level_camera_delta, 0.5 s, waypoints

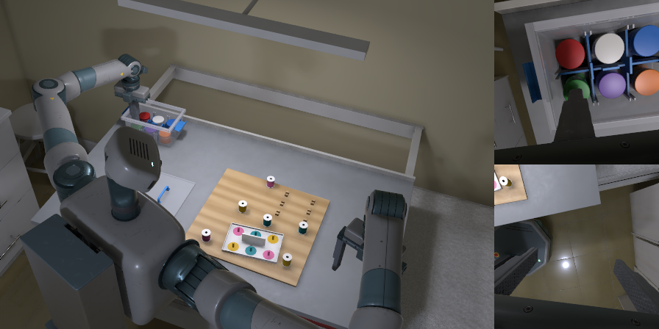R 321 1068 728, 0 100 0, 77 0 -64, 128. L -384 1362 1660, 0 100 0, 94 0 -34, 0. Base. Camera 1431, 3 69 72, 100 -4 0

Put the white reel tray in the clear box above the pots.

R500500500500500500500 L500512501 B500500500
